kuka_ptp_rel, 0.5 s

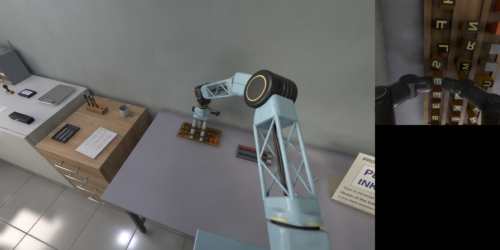R joints -9 65 27 70 -32 52 -134, 823 340 782, 1 0 -100, -100 6 -1, 10, tips 0 -18 159, 30 123 158, 0 16 161, -30 124 157. Torso joints 494. Camera 17 224 1646, 67 17 -72, 25 -97 0

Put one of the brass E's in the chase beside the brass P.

GRIP(0.0)
SET_thumb({thumb_x 0.0, thumb_y 1.3, thumb_z -2.7})
SET_index({index_x 0.0, index_y -14.2, index_z 11.3})
SET_middle({middle_x 0.0, middle_y -9.4, middle_z -3.7})
SET_ring({ring_x 0.0, ring_y -12.0, ring_z 8.7})
